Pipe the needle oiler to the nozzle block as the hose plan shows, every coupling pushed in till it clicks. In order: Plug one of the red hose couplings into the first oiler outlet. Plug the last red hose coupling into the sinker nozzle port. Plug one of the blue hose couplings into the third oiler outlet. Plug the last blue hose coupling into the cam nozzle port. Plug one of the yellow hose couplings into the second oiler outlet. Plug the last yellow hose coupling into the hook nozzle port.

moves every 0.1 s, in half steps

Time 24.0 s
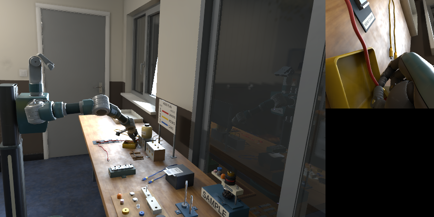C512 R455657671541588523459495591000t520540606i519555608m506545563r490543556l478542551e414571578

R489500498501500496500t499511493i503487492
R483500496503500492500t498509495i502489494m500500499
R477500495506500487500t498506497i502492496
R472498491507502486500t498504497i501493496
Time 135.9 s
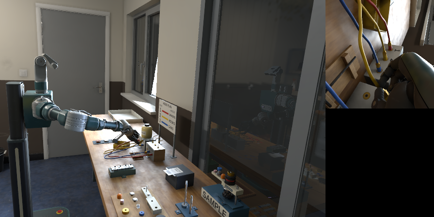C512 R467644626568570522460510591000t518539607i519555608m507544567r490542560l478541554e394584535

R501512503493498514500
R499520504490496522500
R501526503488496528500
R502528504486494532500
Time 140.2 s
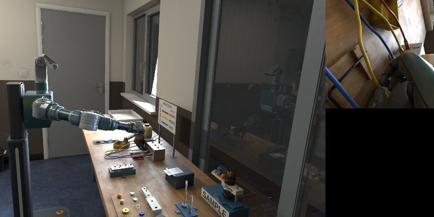C512 R473656630544588515451509587002t518535606i518560607m506544570r490541562l479539556e404588554

Rm500500502r500500502
Rt500498500m500500502r500500502
Rm500500502r500500502
R496494499m500500502r500500502
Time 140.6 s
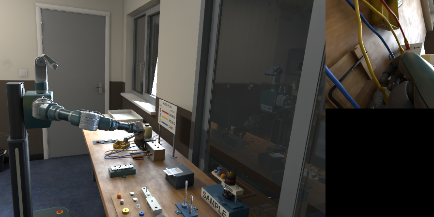C512 R473656630544588515451510587007t518531606i518563608m506544572r490541564l478539559e404588554

R491480499m500500502r500500502
R486462496r500500502
R481444490499500497500
R479430477499500490500m500500501
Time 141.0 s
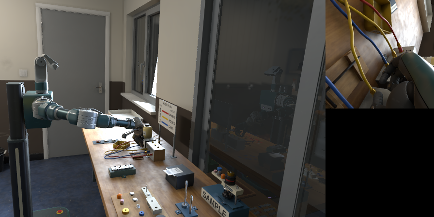C512 R470647628546588515451511587007t518531606i518563608m506544573r490540566l478539559e403584550

R479422455499502480500e467458437
R482420440497504472500t500495500i500505500e454462424
R486424438497502469500t499490501i499510500e449478425
R489436447499502473500t497485502i498515500e456486443
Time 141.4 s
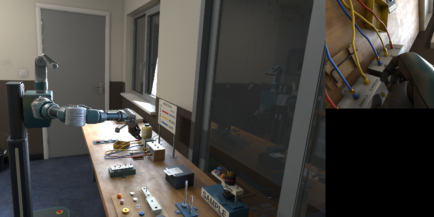C512 R468630615563576513456522587017t517525606i517569608m506544574r490540566l478539559e393577535

R492452461499502480500t498487502i498512501
R494470477499502487500
R495486489
R497496498498500499500
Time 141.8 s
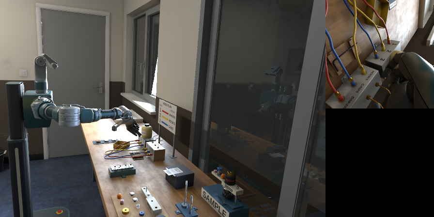C512 R467625610569571512459525588032t515514608i516579609m506544574r490540566l478539559e388576528

hold
hold
hold
hold
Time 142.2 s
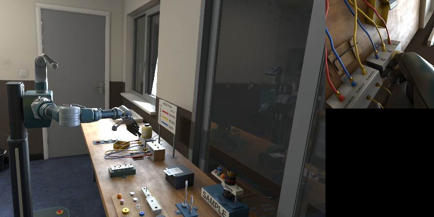C512 R468625610569571512459526587032t516514608i516579609m506544574r490540566l478539559e388575529

hold
hold
hold
hold
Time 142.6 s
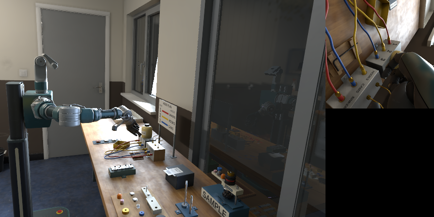C512 R468625610569571512459526588032t516514608i516579609m506544574r490540566l478539559e388575529

done
